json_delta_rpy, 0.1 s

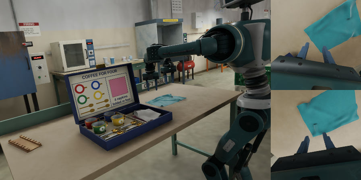R 557 -26 123, -4 0 -100, 33 94 -1, 46. L 560 164 113, 2 -8 -100, -79 -61 3, 46. Base. Camera -374 1139 449, 73 -64 -24, -67 -73 -10

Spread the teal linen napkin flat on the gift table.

{"right": {"position": {"x": -0.4, "y": -0.8, "z": 2.0}, "rotation": {"roll": -0.1, "pitch": -0.4, "yaw": 0.0}}, "left": {"position": {"x": 0.3, "y": -0.4, "z": 2.4}}}
